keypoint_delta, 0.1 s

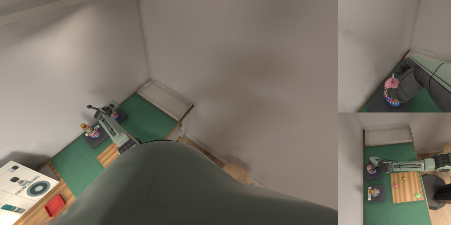R -488 823 560, -48 85 22, 42 0 91, 23, tips 21 28 148, 20 86 150, 8 54 75, -13 52 67. Base. Camera 980, 0 84 54, 100 0 0

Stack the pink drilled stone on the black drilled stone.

R501506499498501496502500504t500500500i500501500m500500500r500500500 B500500500
